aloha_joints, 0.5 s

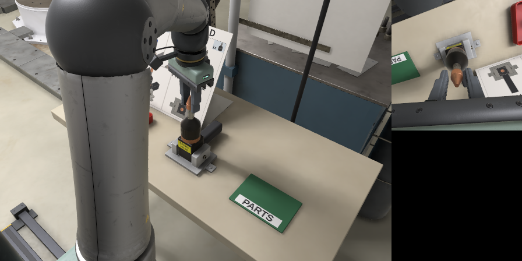R joints -17 7 9 109 -1 65 -140, 420 184 190, 0 0 -100, 22 97 0, 29. Torso joints 410. Camera -49 -219 674, 57 47 -68, 64 -77 0
[-0.297, 0.115, 0.166, 1.899, -0.018, 1.128, -2.447, 0.26, 0.410]

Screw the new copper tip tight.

[-0.302, 0.116, 0.161, 1.899, -0.018, 1.129, -2.370, 0.00, 0.410]
